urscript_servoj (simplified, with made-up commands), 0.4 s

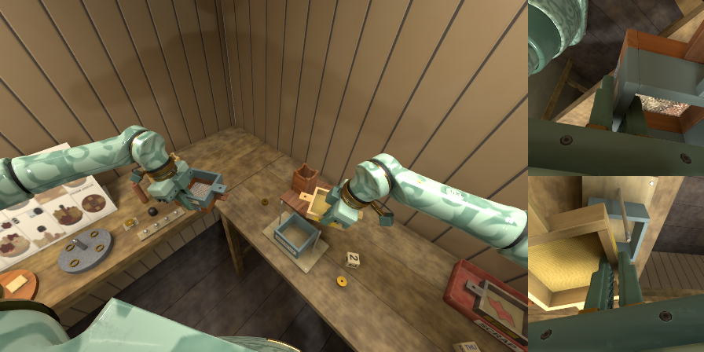R joints 70 30 -83 97 -130 84 139, 449 -60 1054, 6 30 -95, -99 15 -1, 7. L joints 49 72 -60 109 -116 88 96, 382 325 1066, 0 -31 -95, 100 0 0, 8. Torso joints 495. Base. Camera 103 23 1535, 68 19 -71, 28 -96 0
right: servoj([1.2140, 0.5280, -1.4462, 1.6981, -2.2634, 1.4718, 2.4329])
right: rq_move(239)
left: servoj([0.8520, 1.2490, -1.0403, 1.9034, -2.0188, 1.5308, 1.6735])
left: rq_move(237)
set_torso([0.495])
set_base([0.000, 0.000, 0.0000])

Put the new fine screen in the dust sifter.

right: servoj([1.2129, 0.3069, -1.4812, 1.6701, -2.3388, 1.5014, 2.5301])
right: rq_move(255)
left: servoj([0.8508, 1.2510, -1.0389, 1.9062, -2.0178, 1.5277, 1.6751])
left: rq_move(254)
set_base([0.000, 0.000, 0.0003])
